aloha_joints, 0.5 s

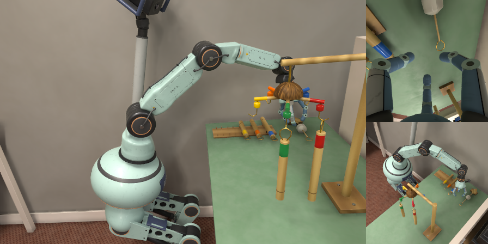R joints -14 34 64 -20 62 74, 643 87 104, 21 -21 -96, 58 -76 29, 56, tips 0 -36 147, 31 18 146, -31 18 146. Torso joints 79. Base. Camera 213 -1007 641, -6 91 -42, 100 2 -9
[-0.242, 0.585, 1.125, -0.354, 1.076, 1.296, 0.39, 0.000, -0.036, 0.147, 0.031, 0.018, 0.146, -0.031, 0.018, 0.146, 0.079, 0.000, 0.000, 0.000]

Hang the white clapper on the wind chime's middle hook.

[-0.252, 0.651, 1.070, -0.129, 0.870, 1.367, 0.39, 0.000, -0.036, 0.147, 0.031, 0.018, 0.146, -0.031, 0.018, 0.146, 0.079, 0.000, 0.000, 0.000]
